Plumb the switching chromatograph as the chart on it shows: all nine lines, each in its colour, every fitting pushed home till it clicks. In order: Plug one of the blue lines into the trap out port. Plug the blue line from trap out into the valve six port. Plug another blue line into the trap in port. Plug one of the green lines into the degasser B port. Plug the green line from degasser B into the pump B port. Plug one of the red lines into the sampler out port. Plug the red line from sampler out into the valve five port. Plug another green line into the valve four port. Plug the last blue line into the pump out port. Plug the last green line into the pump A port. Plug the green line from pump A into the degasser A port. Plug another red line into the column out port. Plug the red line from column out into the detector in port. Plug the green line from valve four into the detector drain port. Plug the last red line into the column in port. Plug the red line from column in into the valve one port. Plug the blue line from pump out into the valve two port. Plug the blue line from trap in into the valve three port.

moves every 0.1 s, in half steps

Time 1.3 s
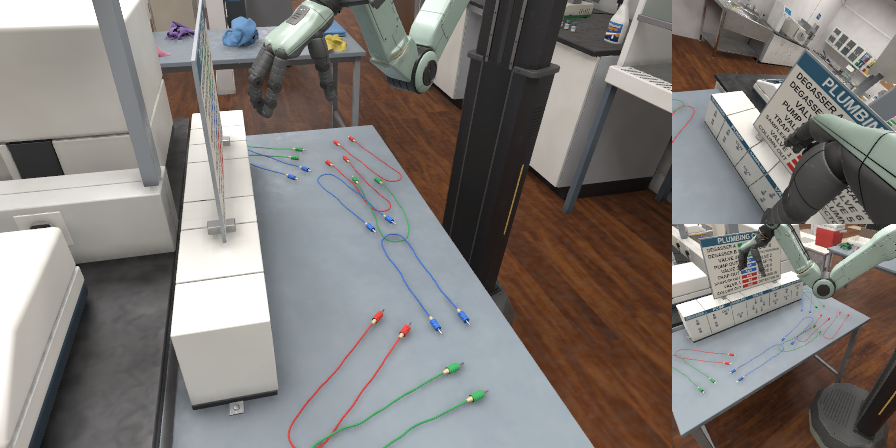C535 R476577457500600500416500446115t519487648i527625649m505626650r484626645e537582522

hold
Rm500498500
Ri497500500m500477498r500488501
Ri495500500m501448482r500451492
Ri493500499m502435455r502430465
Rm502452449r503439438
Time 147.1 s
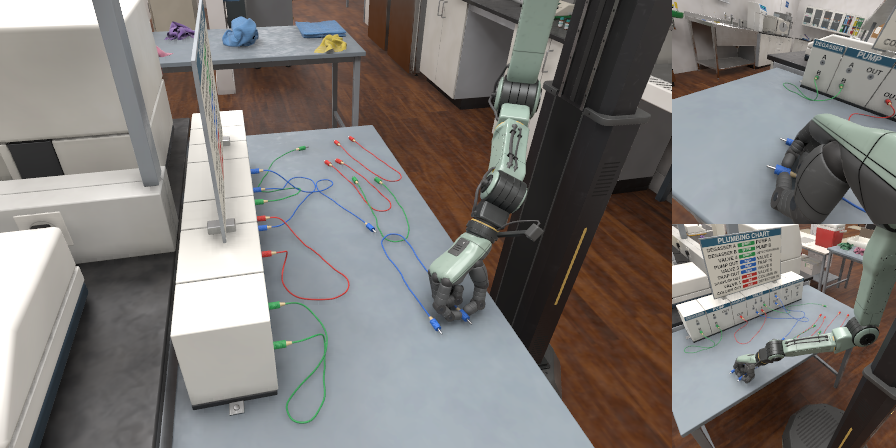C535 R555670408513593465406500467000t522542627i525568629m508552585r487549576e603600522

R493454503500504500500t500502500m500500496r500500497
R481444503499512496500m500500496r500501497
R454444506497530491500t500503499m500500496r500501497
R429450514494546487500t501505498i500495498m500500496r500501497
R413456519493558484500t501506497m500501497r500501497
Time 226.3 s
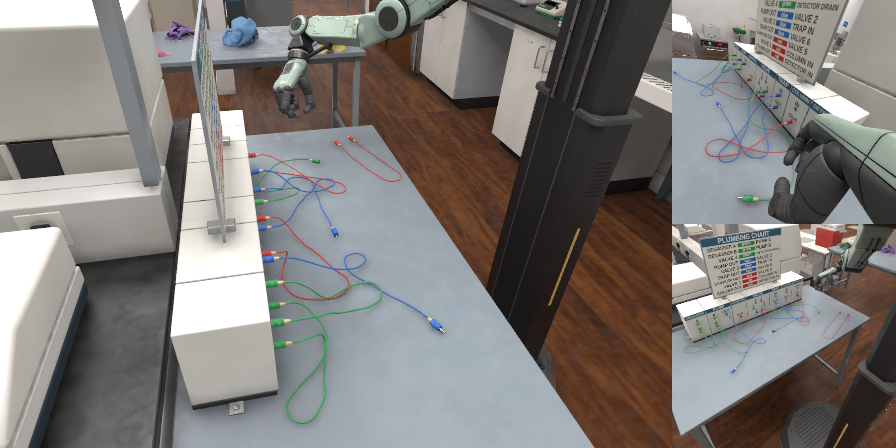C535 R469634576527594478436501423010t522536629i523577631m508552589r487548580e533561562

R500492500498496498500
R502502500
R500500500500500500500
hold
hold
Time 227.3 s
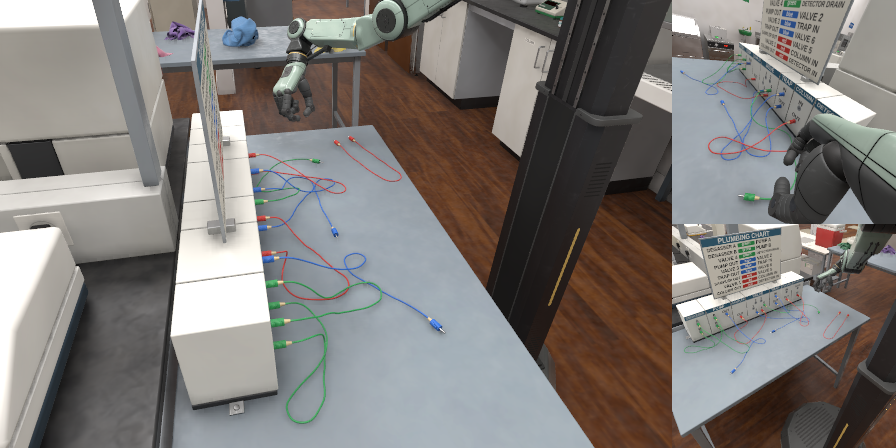C535 R469638576528593478438501422010t522536629i523577631m508552589r487548580e532564563

R500550500e495534503
R500542500e498538502
R500536500e500542500
R500538500e500542500
R500542500e500540500
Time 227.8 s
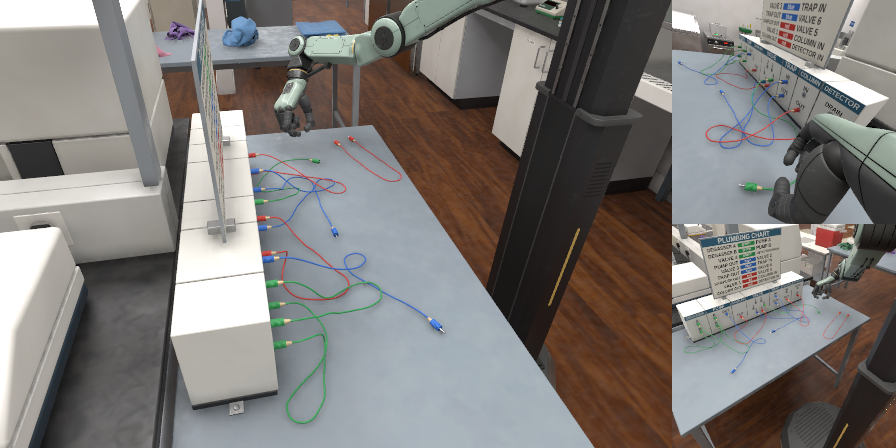C535 R469649576528593478438501422010t522536629i523577631m508552589r487548580e531574563

R500540500e500540500
R500536500e500542498
R500528500e505548497
Re505532497
hold
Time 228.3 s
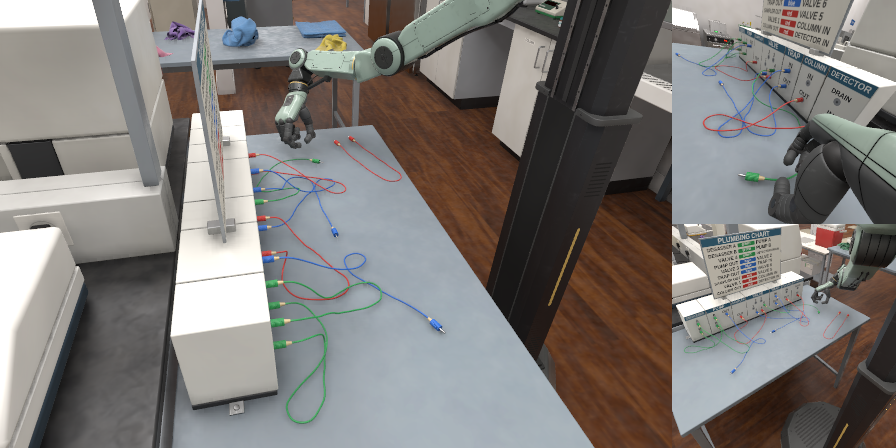C535 R469659576528593478438501422010t522536629i523577631m508552589r487548580e532585563

hold
hold
hold
R510506492
R522514481498498500500
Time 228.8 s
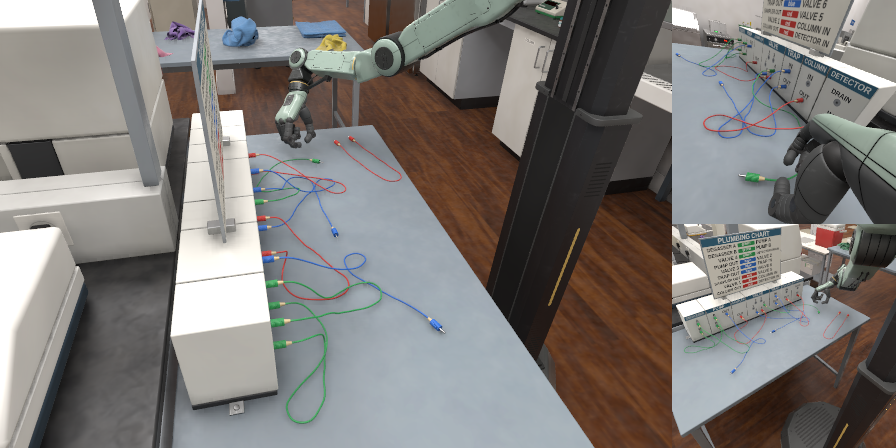C535 R469659576528593478438501422010t522536629i523577631m508552589r487548580e533587562

R535528474
R538536470496498497500
R529544477
R514544488
R507532497
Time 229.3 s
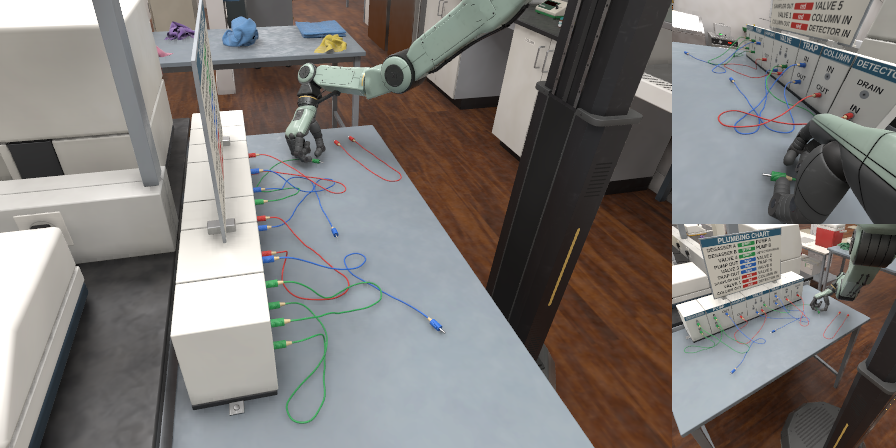C535 R477669570530593477439500421010t522536629i523577631m508552589r487548580e539595557

R502518498i500498500
R500508500t500504500i501495500
hold
Ri501495500
Ri500495500
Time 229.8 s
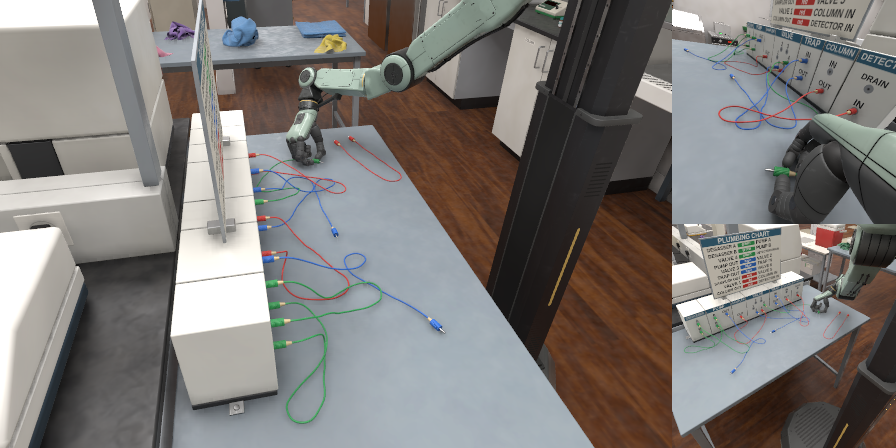C535 R477671570530593477439500421005t523539628i524573631m508552589r487548580e538594558

Ri500495500
Rt499502500i500495500
Rt499499500i500499500
Rt500502499i501498498m500500498r500500498
Rt500505498i501496497m500499496r500500496
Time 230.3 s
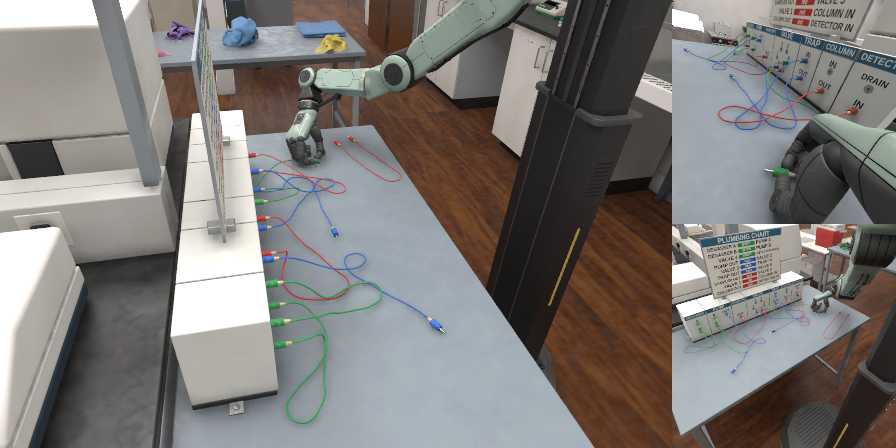C535 R477671570529593477439500421002t523539628i525568631m508552589r487548579e538594558

Ri501495497
Rt500506498i501494498m500500496r500500496
R500502498t500507498i501493498m500500496r500500497
R500498498t500509497i501493497m500500496r500500497
R500494498i501493496m500500496r500501497
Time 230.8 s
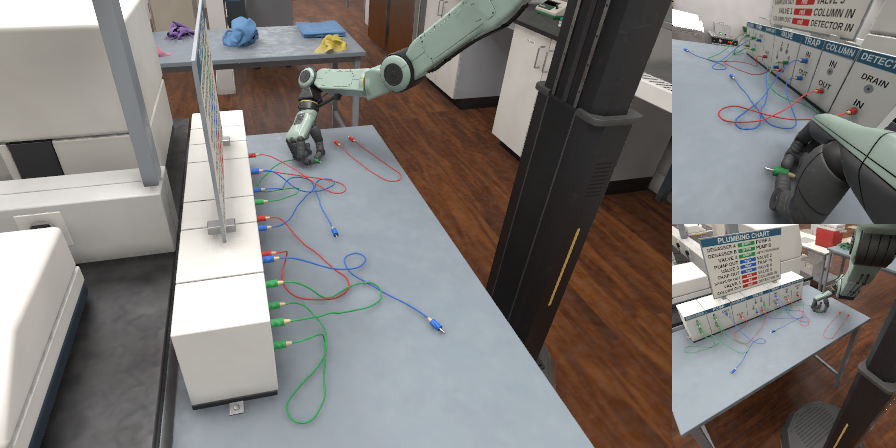C535 R477671570530593477439500421000t523540628i525566630m508552583r487548574e538595558

R500480498i501493497m500500496r500501497
R500466500t500505498i501495498m500500496r500501497
R498452500505504497500i500496499m500500497r500501497
R492444501511512494500i501495498m500501498
R482450497520524489500t501507497i501494497r500501498
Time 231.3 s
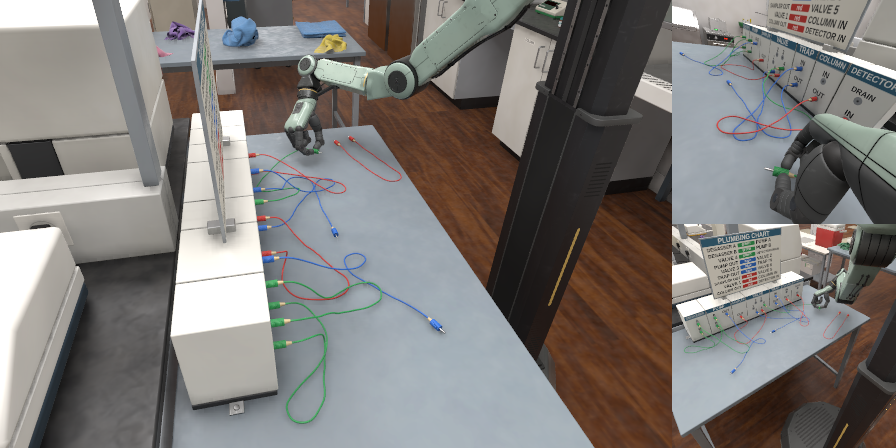C535 R476662570530593479437503423000t523541629i525567631m508552577r487550569e541599554

R476464496527536485500t501508496i502493496m500502499r500502499
R473470491529548483500t501509496i502492496
R475470490531558485500t501510495i502491495m500501499
R480472486530564489500
R482474485527566495500t501511495i501491495
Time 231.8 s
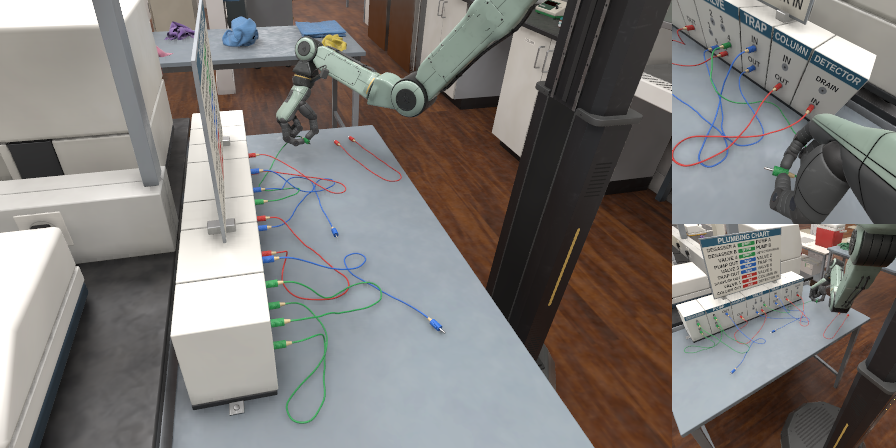C535 R470651568536593489411531467000t523541628i526566630m508554576r487552568e546607543

R484476485523568498500
R484476485518570501500
R484476485515570507500
R484478487512570510500
R482480487510572512500
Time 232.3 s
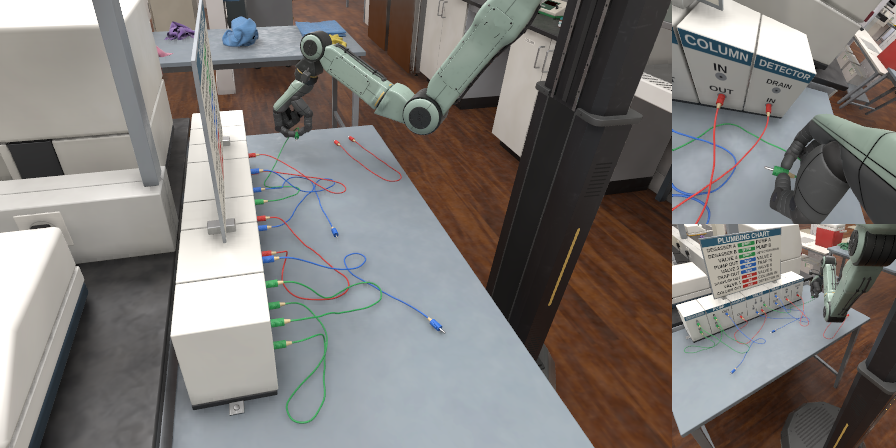C535 R466645565526595485409529528000t523541629i525566630m508554576r487552568e552614532

R480480486509570516500
R478480486507568519500
R478482486506568523500
R478484486505566527500
R477484484503564529500
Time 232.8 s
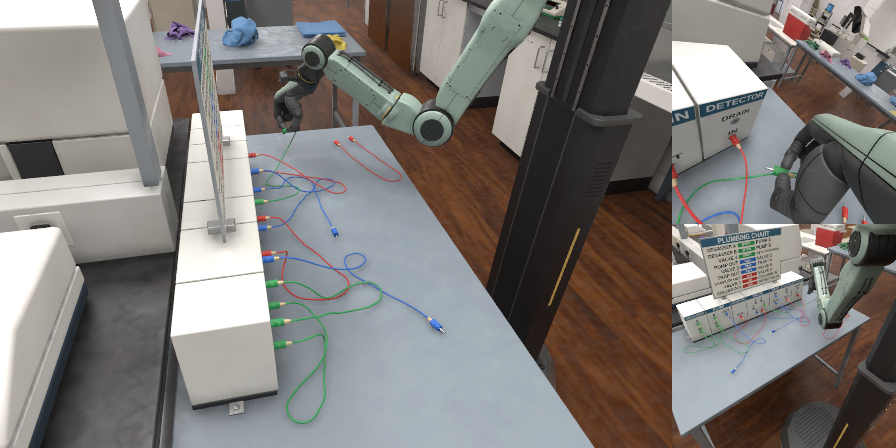C535 R458640561492598484447510584000t523541629i525566630m508554576r487552568e557617523

R475490483503560531500
R472496485503554531500
R468508484502540525500
R462524485501522514500
R463526489501510506500
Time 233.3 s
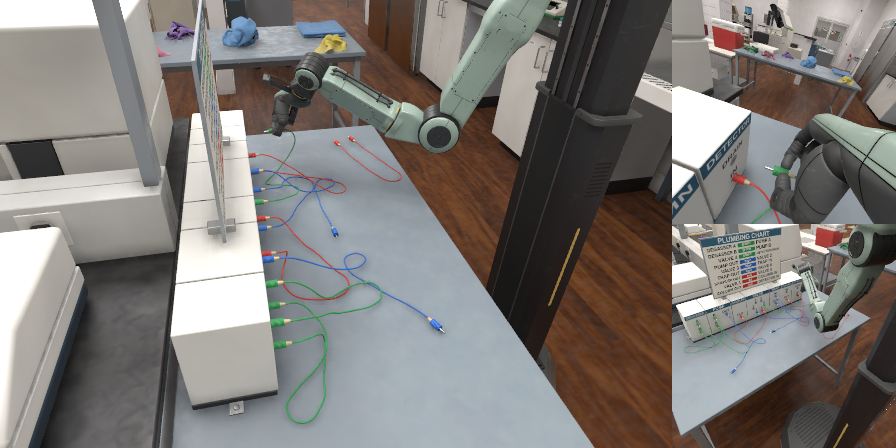C535 R448640557465593495486500599000t523541629i525566630m508554576r487552568e557618517

R474520495
R486510498
R496504499t501508497i501494498r500500499
Rt500505498i500496499
hold
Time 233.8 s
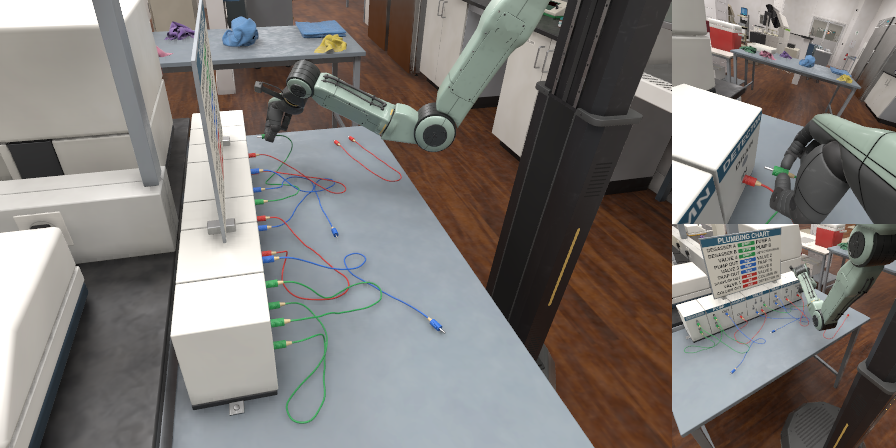C535 R445643556464593495487500599000t523541629i525567631m508554576r487552567e554617517

hold
Rt501505497
R494500497
R487500496
R477500494502502502500
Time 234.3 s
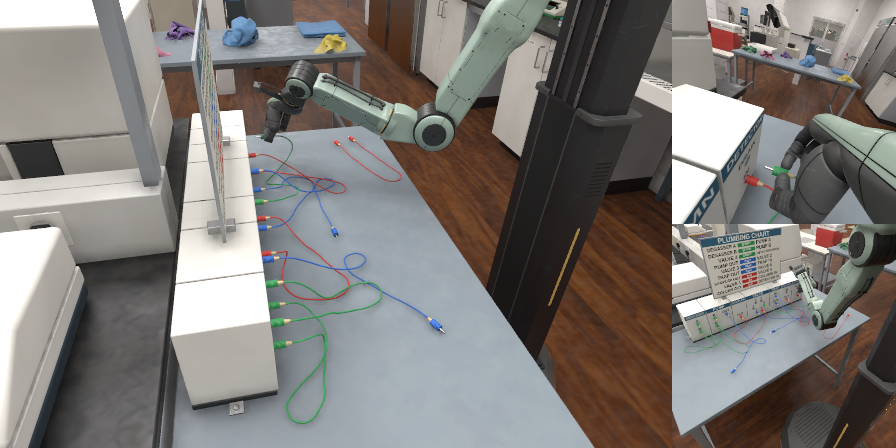C535 R443643556464593495487500599000t524541628i524567632m508554576r487552567e553616517

R471500493502504502500
R473500493
R480500497
R486498498
R490498498
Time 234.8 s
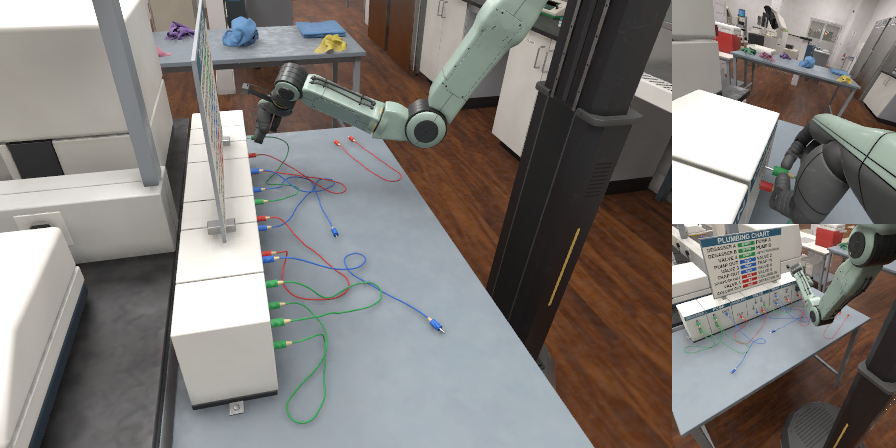C535 R437643554463593496489499599000t524541628i524567632m508554576r487552567e548614517

R492500499
hold
hold
Rt500506498i501494497r500500501
Ri501493496
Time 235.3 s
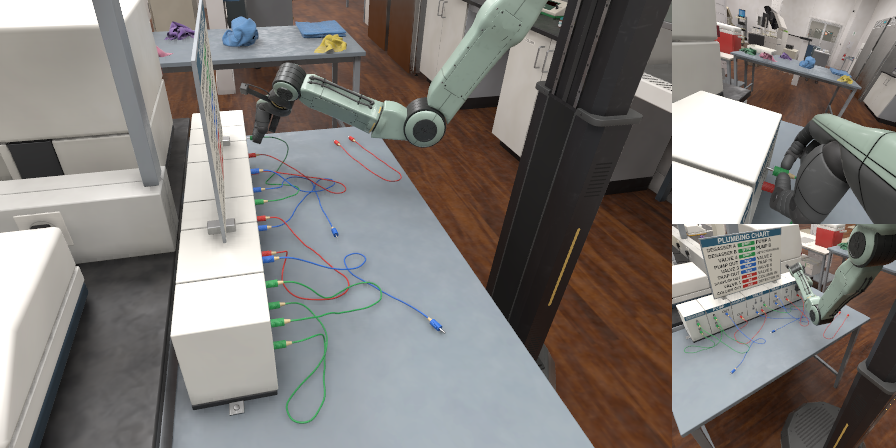C535 R436643554463593496489499599000t523541628i524567632m508554576r487552567e548614517

R498500498t501507497i502492496
Ri501493496
R498498500500496500500t501510495i502490494m500500501
R496498499500494500500t502514493i503487492
R494500499500496500500t502517491i503484490
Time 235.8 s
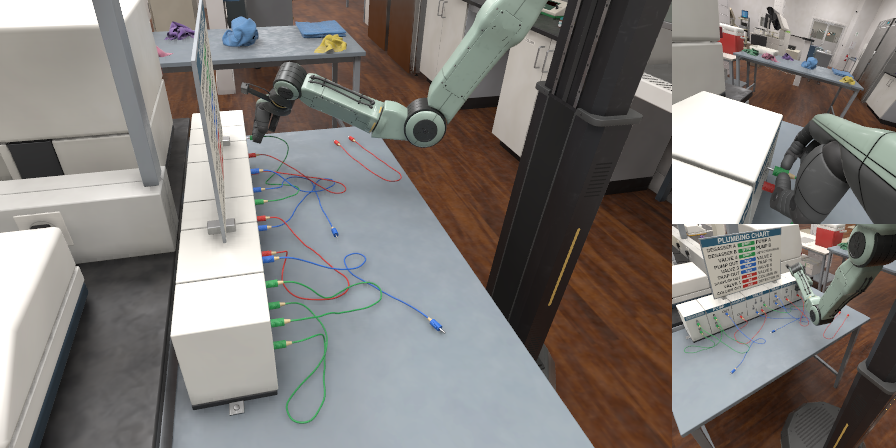C535 R436643554463593496487499599000t523542628i527567631m508554576r487552568e548614517

R489500496t503518490i502482488
R484498489500498500500t504520489i498479485m500500499
R482498489t506522488i502477484
R479498490
R479498492i505478484
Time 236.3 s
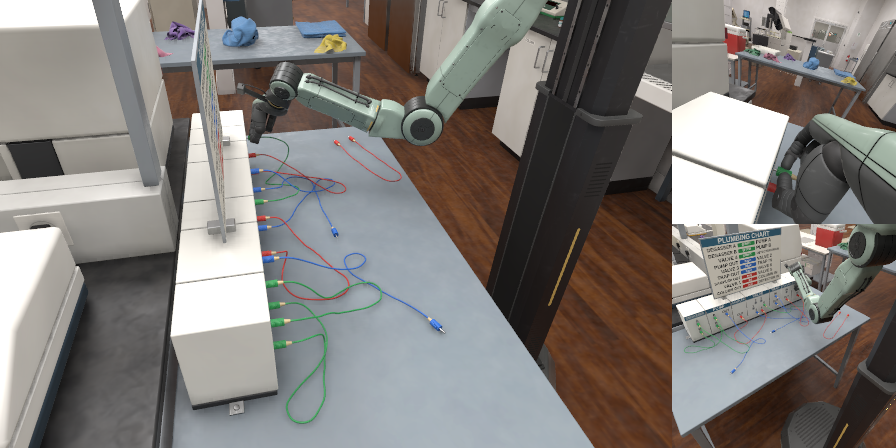C535 R434643553463593495486500599000t521543628i524567632m508554576r487552568e546613517

R479498492
hold
hold
Rt505521487
hold
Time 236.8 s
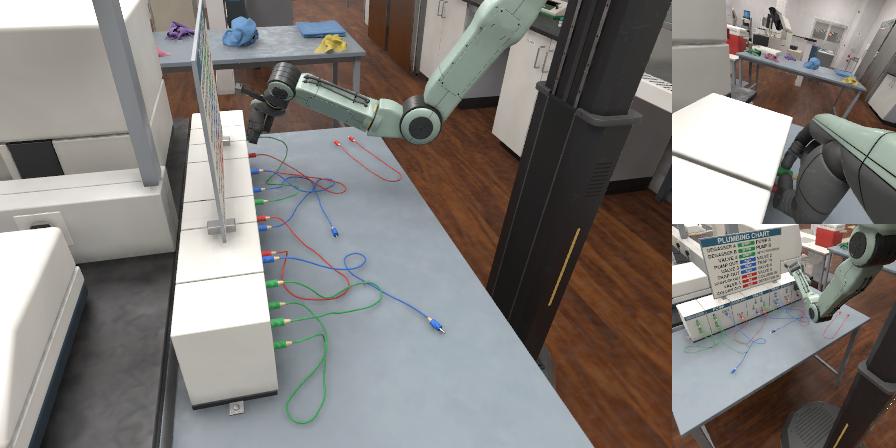C535 R432643553463593495486500599000t520543628i524567632m508554576r487552568e545612517

R493498495t504515492i504483490
R497498495t501505498i501495497
R501498496t500499500i500501500
R507498497
R511500498500498500500t500498500
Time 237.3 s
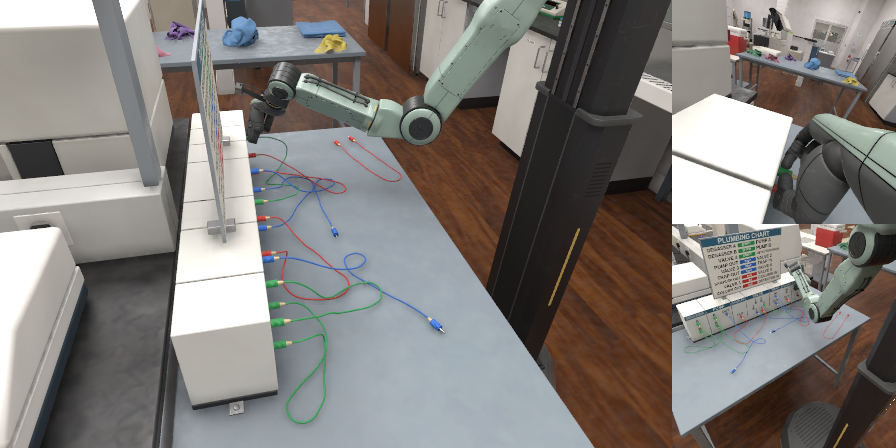C535 R432643553462593495486500599000t520543628i524569632m508554576r487552568e545612517

R518506503499496506500t500498500i500500499
R523508506498492512500t500496500i500502499
R525508507498492514500t501495500i499507499m500499505r500498504
R523508508498492514500t501497501i499506499m500499507r500497507
Ri500503499m500500507r500497508
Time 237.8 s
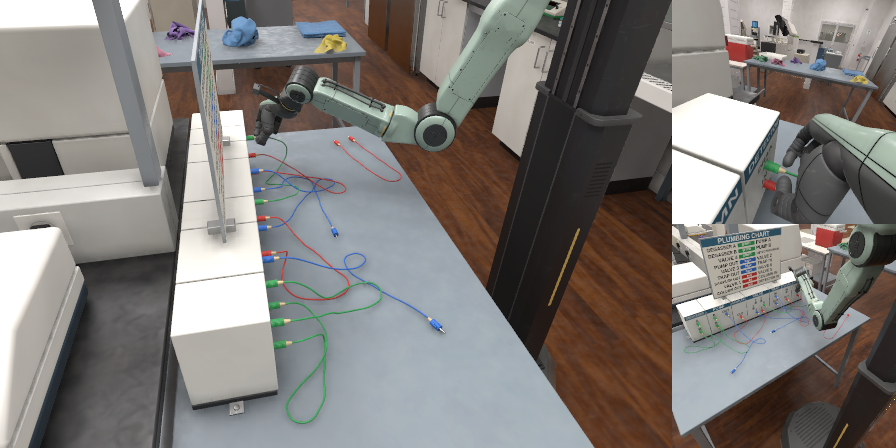C535 R437644554455589491480500598006t521538628i524574631m508553578r487551570e556617517

Rt501500501m499500507r500499507
Ri500499500m499500506r500500505
R500500500i500499500m500499505r500500503
R502498500m500500502
R506492501m500500502
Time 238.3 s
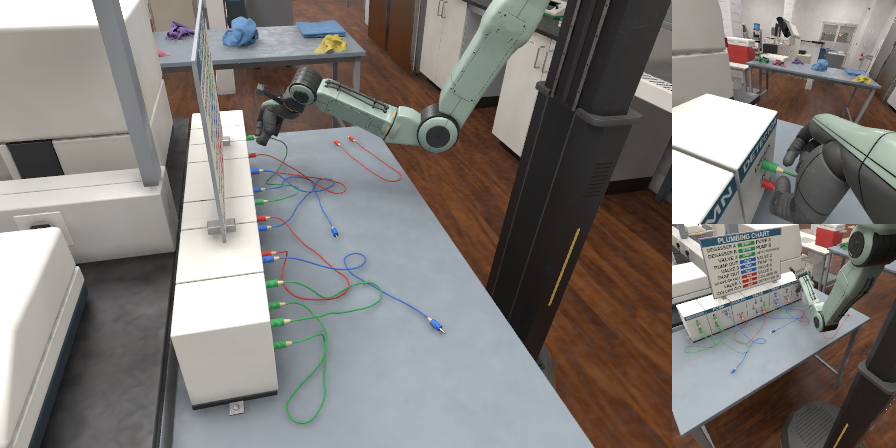C535 R438644554454588491479499598007t522538629i524575631m508553588r487549579e557618517

R510484502t501499500i500501500
R518470503
R531458508498502500500
R547460519496512499500
R564472530494524501500
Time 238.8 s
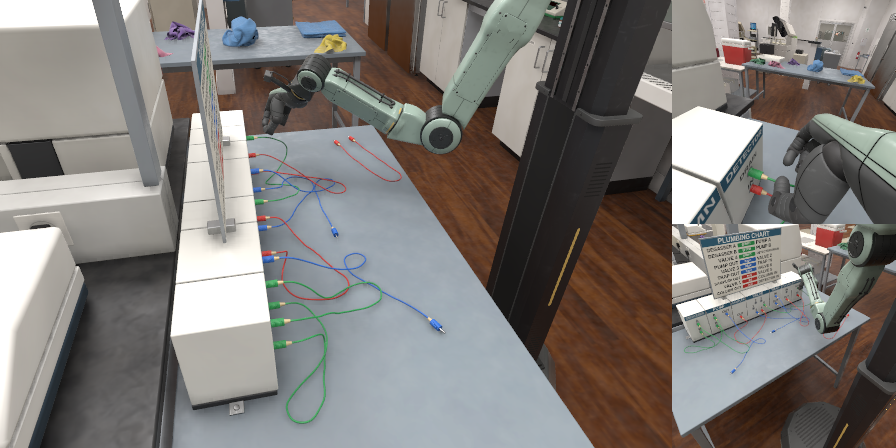C535 R443637556453588491481500598008t523537629i524576631m508553589r487548579e560619518

R578494542492538501500r500500501
R588514552490550498500
R590526555490556498500
R589532557490560498500
R589534557492562497500
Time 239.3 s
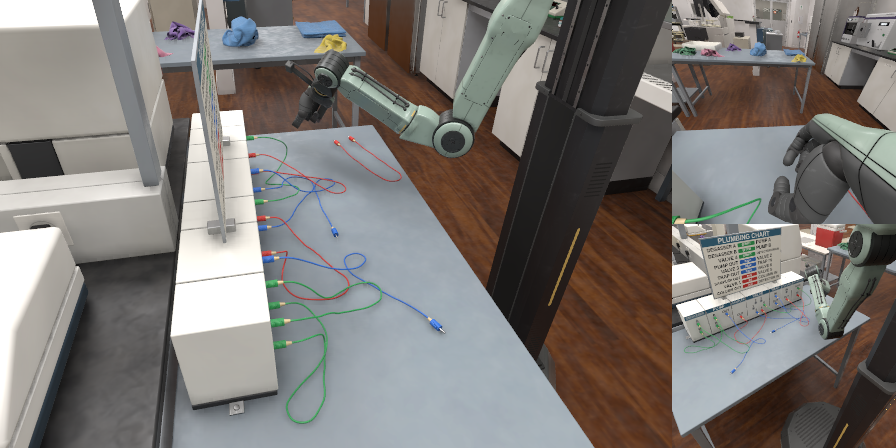C535 R466638569451587503522509597008t523537629i524576631m508553589r487548580e568622518

R588536556495562493500
R586538556499562492500
R584540555502564490500
R580544553502562486500
R571546545503556484500
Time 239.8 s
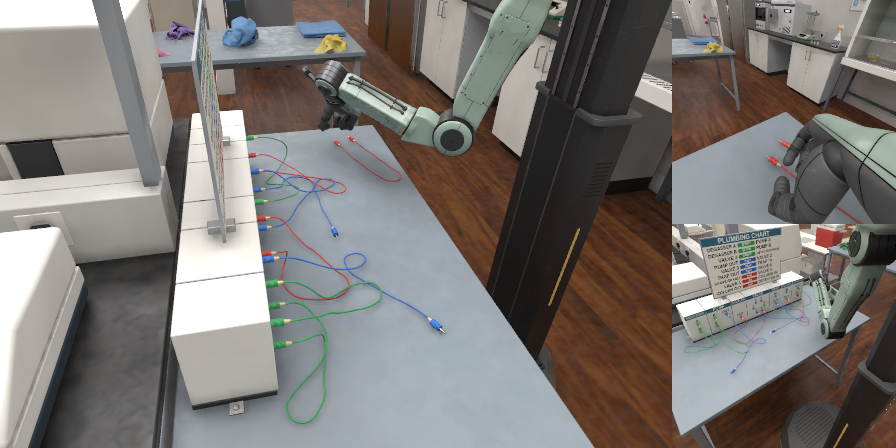C535 R490648585465590526572509568008t523537629i524576631m508553589r487548580e568621520

R551550531500542486500
R531550518498528487500
R515538507497516491500
R504524501499508496500
hold
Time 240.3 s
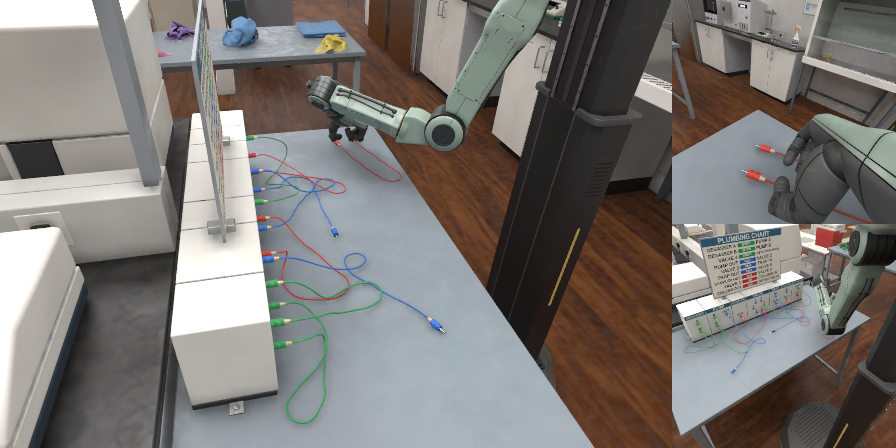C535 R501660591483593534590500544008t523537629i524576631m508553589r487548580e564620523

hold
R500500500
hold
R499500504
R494504513500498500500
R487508526
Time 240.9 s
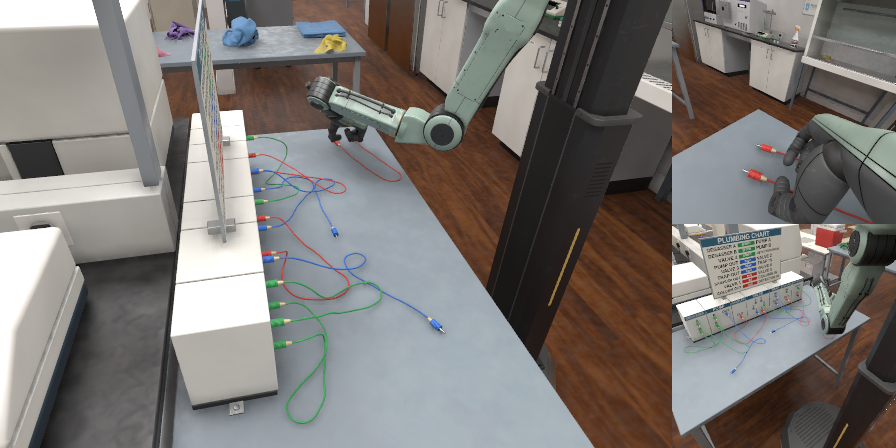C535 R500661593483593534590500544008t523537629i524576631m508553589r487548580e563619524

R481518537500496498500
R480528541
R487536530500496500500
R493538515
R497528504
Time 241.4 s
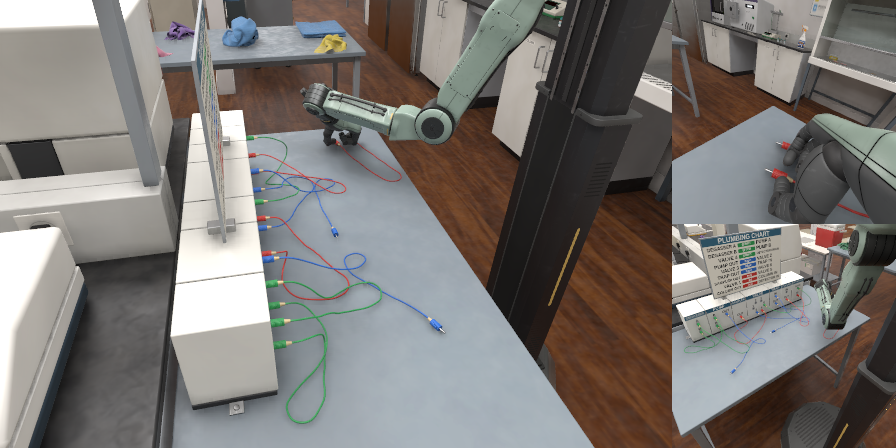C535 R496669601483593533588499547008t523537629i524576631m508553589r487548580e558617528

R500514500t500502500i500498500
R500508498t499504500i500495500
hold
Rt499503500i500495500
Ri500495500
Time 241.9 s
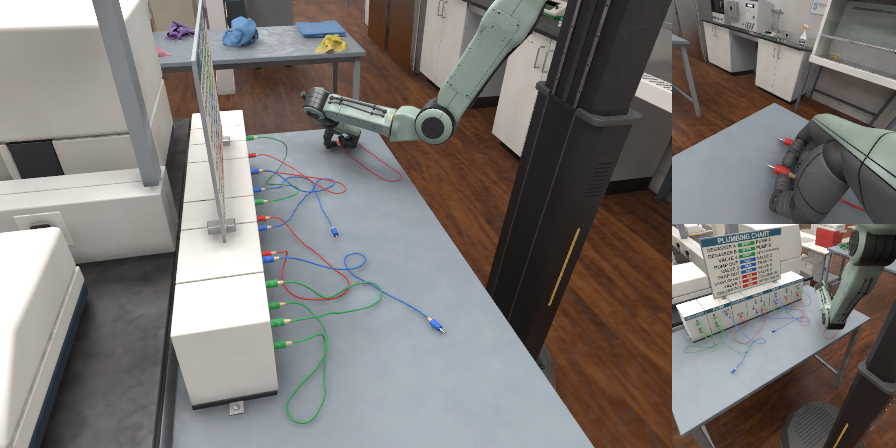C535 R496671601482593533588500547003t523540629i524571631m508553589r487548580e558617528

Ri500495500
Rt499498500i500499500
Rt500501499i501498498m500500499r500500499
Rt500504498i501496497m500500496r500500496
R500502500t500506498i501494497
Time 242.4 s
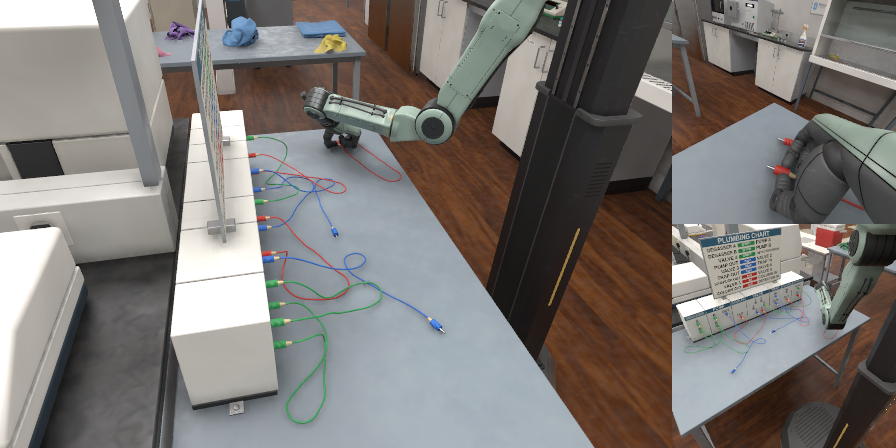C535 R496671601482593533588500547001t523541628i525568630m508553588r487549579e559617528

R502498500t500507497i501493497m500500496r500500496
R502492500m500500496r500500497
R500478500t501506498i501495498m500500496r500500497
R498464498t500503499i500497499m500500496r500500497
R494450489500496502500m500500496r500501497
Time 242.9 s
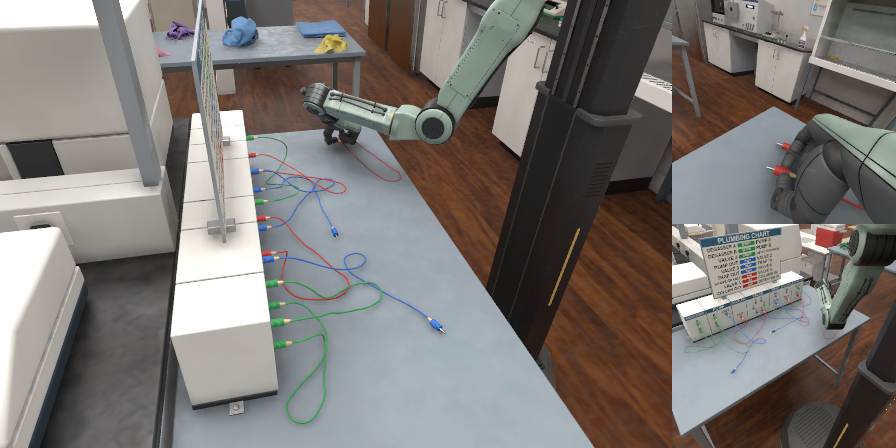C535 R496668601483593533588500547000t522542627i525568630m508553582r487549574e559617528

R484440477499486504500t501503499r500501497
R468442450499472506500t501504499i501496498m500500497r500501497
R456450425499460508500t501505499i501495498m500501497r500501497
R451458410499452508500t501506498i501494497
R448460403499448506500t501507497m500501498r500501498
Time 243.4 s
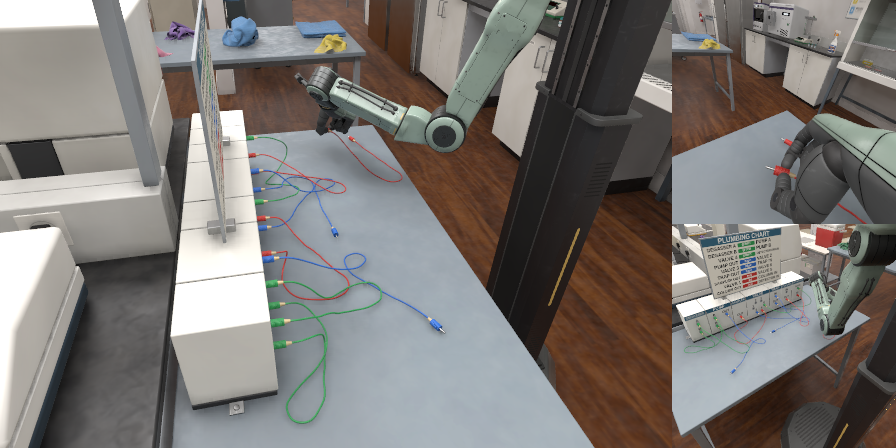C535 R486652585469592525571505570000t523542628i525568630m508554577r487550569e564620521

R446462401499446504500t501508496i501493496r500502499
R445466399500446502500t501509496i501492496
R445468399500446500500
R443470398500446498500i502491496
R439472400503446496500
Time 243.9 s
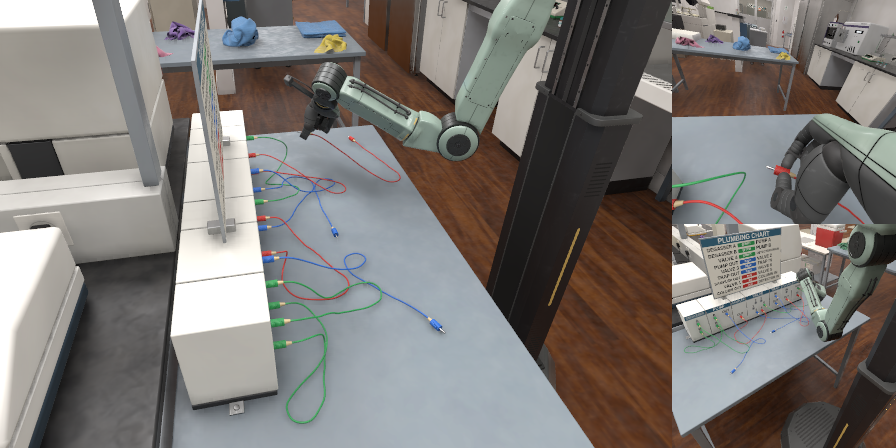C535 R471642557460592507528505596000t522542628i525567630m508554576r487552568e568622514

R439474400505448497500
R440482404505452497500
R442494417503458496500
R445512442501472496500
R451524467500486498500
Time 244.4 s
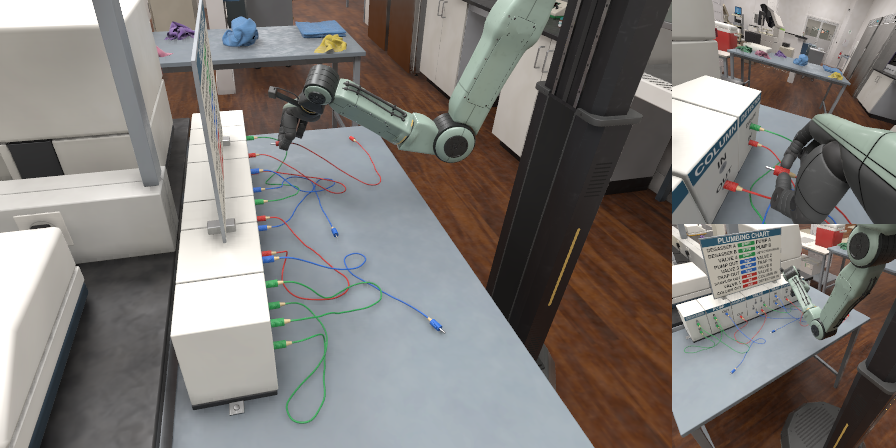C535 R455639534464593496490500599000t522542628i525567631m508554576r487552568e563620510

R464524484
R479516494
R492508499
Rt502506497i501494497
Rt502504498i500496498
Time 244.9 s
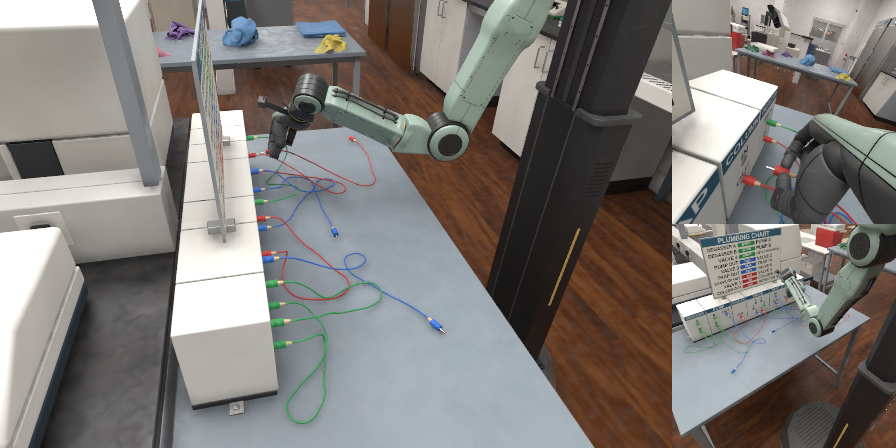C535 R450643531464593495487500599000t523542628i525567631m508554576r487552568e560619509

hold
hold
hold
hold
R494500499500500502500
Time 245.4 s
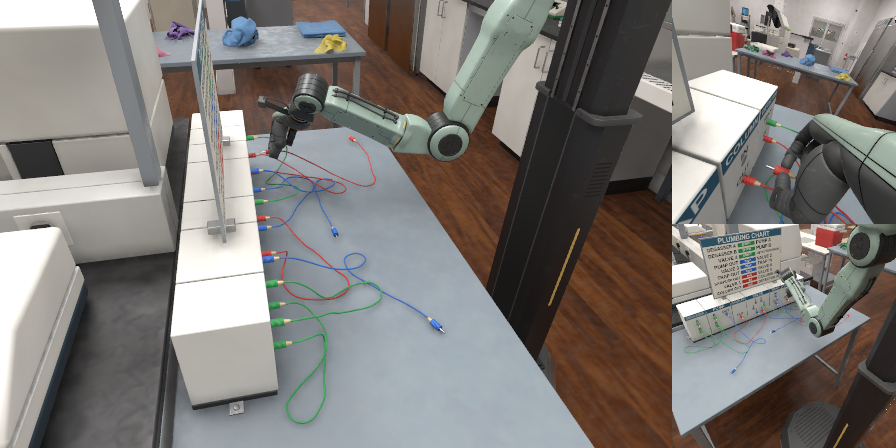C535 R450643531464593495487500599000t524541628i525567631m508554576r487552568e560619509

R487502496
R475502493500500502500
R467502492
R471500493500500502500
R481500495
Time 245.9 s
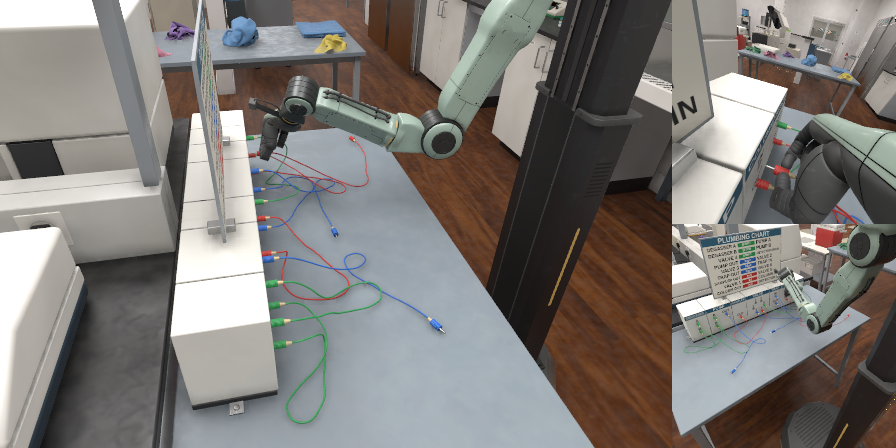C535 R444644530463593495487500599000t524541628i525567631m508554576r487552568e555617508

R487498496t500504499
R490498498
R492500499
R494500499t501505498
hold
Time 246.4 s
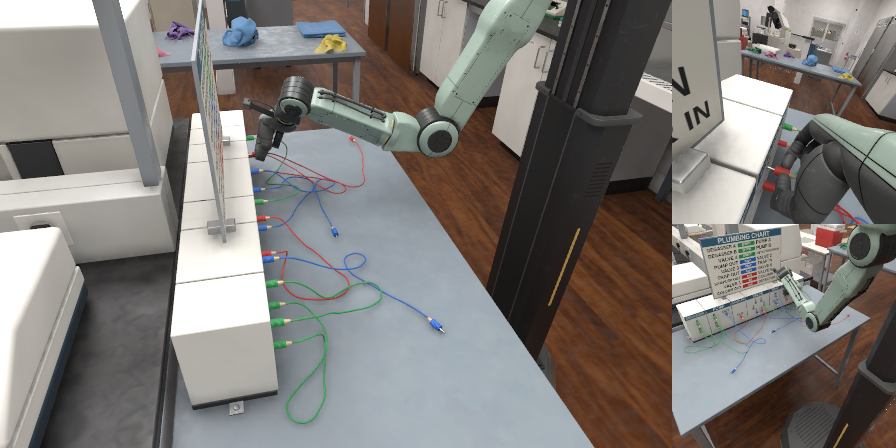C535 R441644529463593495487500599000t523541628i525567631m508554576r487552568e553616508

Rt502506498
Rt502507497i501494497
Rt502508497
Rt502510495i502491495m500500501r500499500
R498498500500496502500t503517492i503485491m500499502r500499501
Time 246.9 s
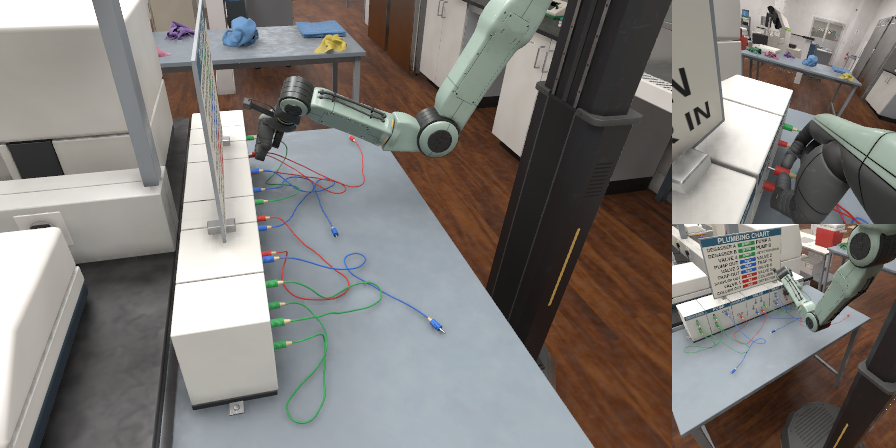C535 R441643529462593495487500599000t523542628i525567631m508554576r487552568e553616508

R496498499502494502500t504522488i505480487m500500501
R492498499502496500500
R489498496t504522487i504479486r500500499
R483498493m500500499
R479498492t504522487
